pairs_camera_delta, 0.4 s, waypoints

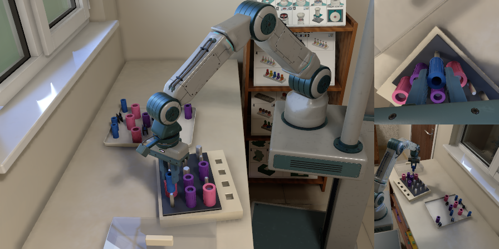R -48 149 1055, 5 85 53, -82 -27 51, 24. Base. Camera 841, -5 -85 -53

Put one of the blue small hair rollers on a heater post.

position x=+2 y=+34 z=+21 rotation rx=+0.3 ry=+0.1 rz=+0.0 grip=-6 | base forward=+0 left=+0 turn_left=+0.0
